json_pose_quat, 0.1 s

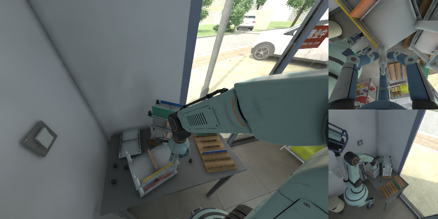R 286 41 221, 1 -1 -100, 58 -82 1, 23, tips 0 -20 146, 16 9 146, -17 9 146. Base. Camera 52 183 747, 72 -24 -65, -31 -95 0
{"arm": {"position": [0.286, 0.041, 0.221], "rotation": [0.006, 0.953, 0.303, 0.003], "gripper": 0.023, "thumb": [0.000, -0.020, 0.146], "index": [0.016, 0.009, 0.146], "middle": [-0.017, 0.009, 0.146]}, "base": [0.000, 0.000, 0.000]}

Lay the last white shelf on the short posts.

{"arm": {"position": [0.286, 0.041, 0.227], "gripper": 0.028, "thumb": [0.000, -0.022, 0.147], "index": [0.019, 0.010, 0.147], "middle": [-0.019, 0.011, 0.147]}}
